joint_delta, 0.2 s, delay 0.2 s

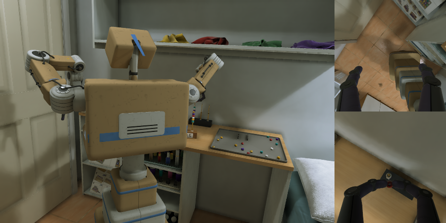R joints -26 132 1 75 -34 27 -140, 495 -621 177, 47 -13 -88, -26 -97 0, 8, tips 0 -14 130, 0 11 131. L joints 122 26 -105 98 -84 25 -110, 409 216 137, 0 0 -100, 0 -100 0, 126, tips 0 75 146, 0 -74 147. Torso joints 387. Base. Camera -936 276 521, 88 -41 -25, -41 -91 5

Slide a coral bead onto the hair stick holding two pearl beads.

R453512516452519525503492t500505497i500492496 B500500500
